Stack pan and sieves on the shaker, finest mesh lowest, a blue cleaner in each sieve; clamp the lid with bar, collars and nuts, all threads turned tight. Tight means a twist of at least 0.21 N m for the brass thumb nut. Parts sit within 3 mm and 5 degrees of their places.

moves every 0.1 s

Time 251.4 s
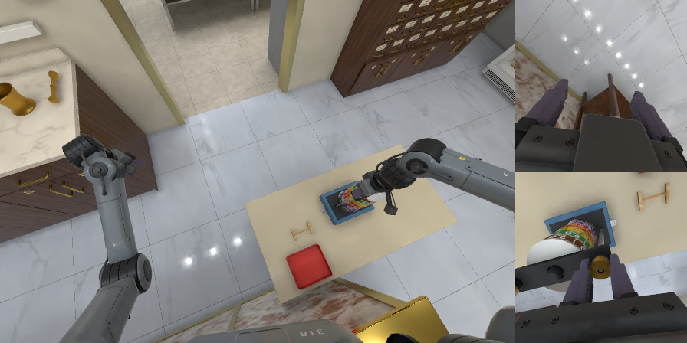C569 R596681297500600500402500480027e640576251 L384674313500600500550500587094e416642234

R500501499500521500500
R500501499500515500500
R500500500500497500500
hold
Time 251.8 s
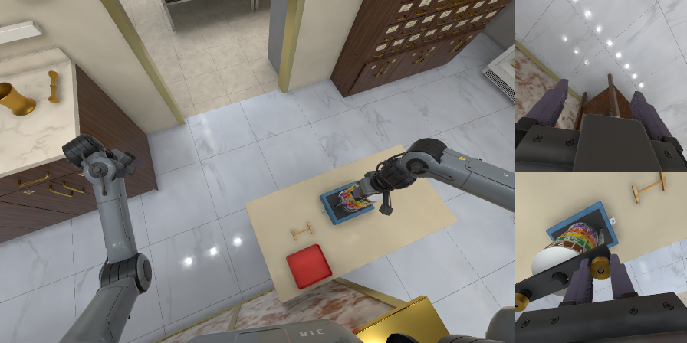C569 R596681297500600500401500488027e640576250 L384674313500600500550500587094e416642234

hold
hold
hold
R500500500500512500500
R500500500500524500500
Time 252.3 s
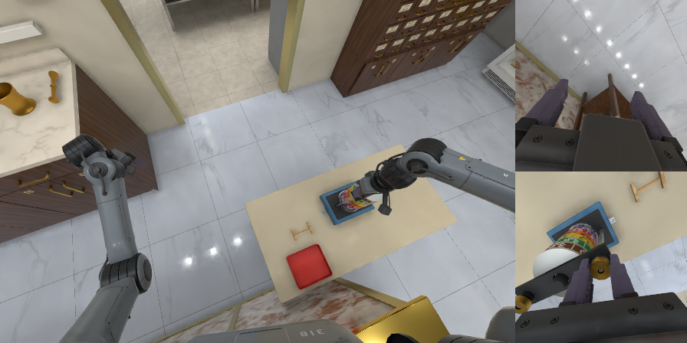C569 R596681297500600500400500499027e640576250 L384674313500600500550500587094e416642234

R500500500500529500500
R500500500500528500500
R500500500500518500504
hold
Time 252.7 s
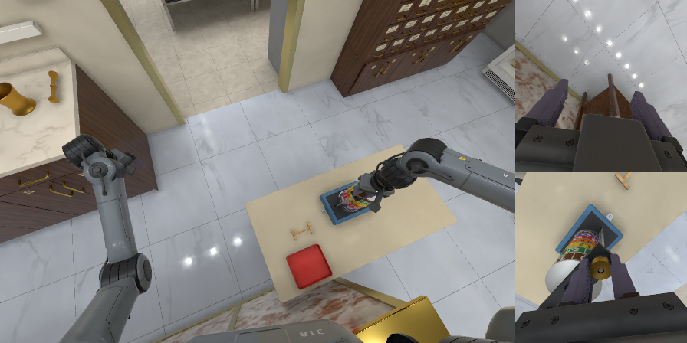C569 R596681297500600500404500529029e640577250 L384674313500600500550500587094e416642234

hold
hold
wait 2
R500500500500501500512
hold
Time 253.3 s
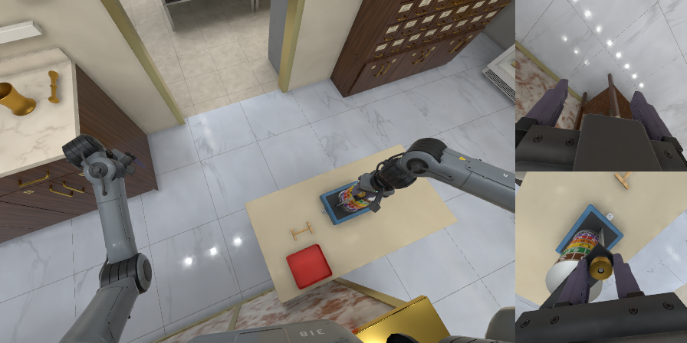C569 R596681297500600500405500530041e640577250 L384674313500600500550500587094e416642234

hold
hold
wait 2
R500493500
R499485500
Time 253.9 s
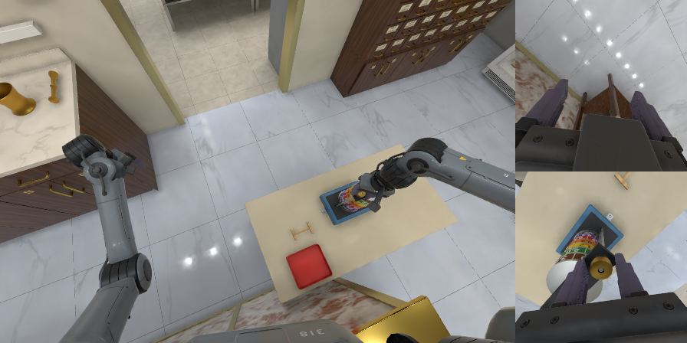C569 R596680297500600500405501530041e640576250 L384674313500600500550500587094e416642234

R496478500
R490474500
R475471500e495491512
R460470499
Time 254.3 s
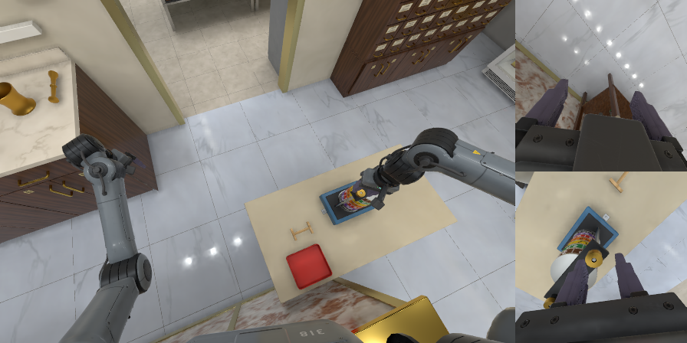C569 R590668297500600500405500530041e640573251 L384674313500600500550500587094e416642234

R455475498
R458482498e483490529
R470487499e485487523 Le500499500
R483491500e491489513
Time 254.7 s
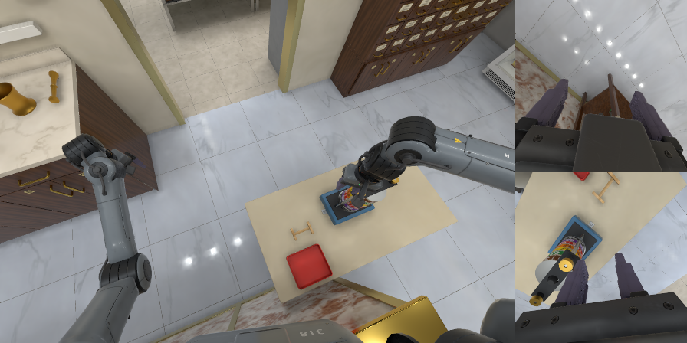C569 R573659297501600500405500530041e633569263 L384674313500600500550500587094e416642234

R493496499e496493506
R497499500
hold
hold
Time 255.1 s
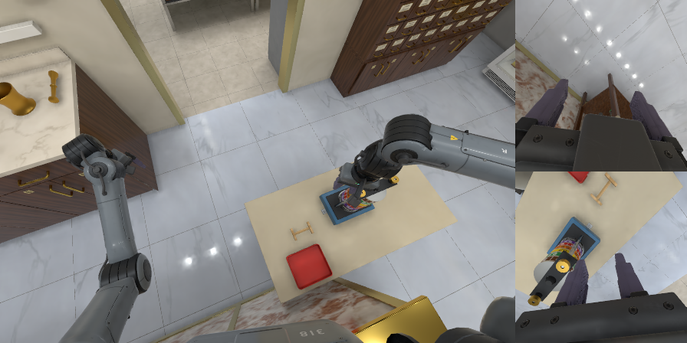C569 R571658297501600500405501530041e632567264 L384673313500600500550500587094e416642234

hold
hold
hold
hold
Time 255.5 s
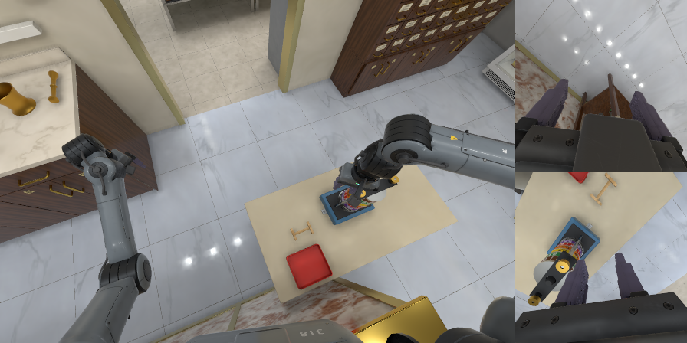C569 R571658297500600500405500530041e632567264 L384673313500600500550500587094e416642234

hold
hold
hold
hold
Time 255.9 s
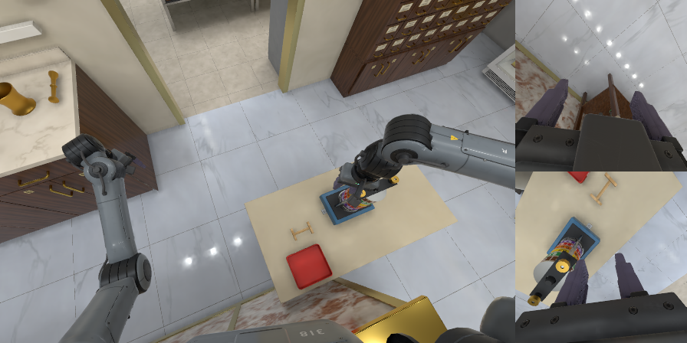C569 R571658297500600500405500530041e632567264 L384673313500600500550500587094e416642234

done
